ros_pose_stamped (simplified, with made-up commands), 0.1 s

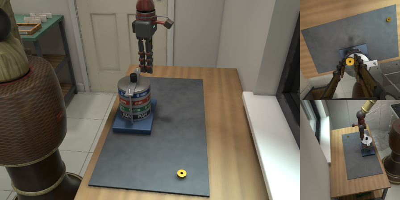R 560 75 248, 1 1 -100, -19 -98 -1, 27. Base. Camera 696 -813 709, -12 81 -57, 99 13 -3
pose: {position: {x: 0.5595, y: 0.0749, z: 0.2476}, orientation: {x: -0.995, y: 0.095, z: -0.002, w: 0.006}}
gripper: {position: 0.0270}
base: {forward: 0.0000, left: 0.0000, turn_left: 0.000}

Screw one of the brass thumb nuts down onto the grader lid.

pose: {position: {x: 0.5320, y: 0.0261, z: 0.2622}, orientation: {x: -0.993, y: 0.117, z: -0.002, w: 0.001}}
gripper: {position: 0.0002}
